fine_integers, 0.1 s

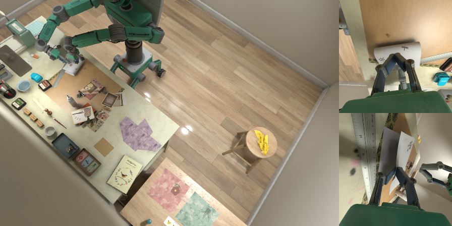R 591 -126 793, -29 80 -53, -18 50 85, 2. L 559 -48 844, 3 -8 -100, 94 34 0, 0. Base. Camera 956 1031 2294, -35 -18 -92, -63 77 9
59058,-12647,79306,4548,-25650,-14250,220,55897,-4785,84379,17613,25144,-793,0,0,0,0

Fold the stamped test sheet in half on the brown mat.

59022,-12621,79225,4561,-25648,-14261,0,55851,-4815,84119,17674,25113,-793,0,-1,6,4
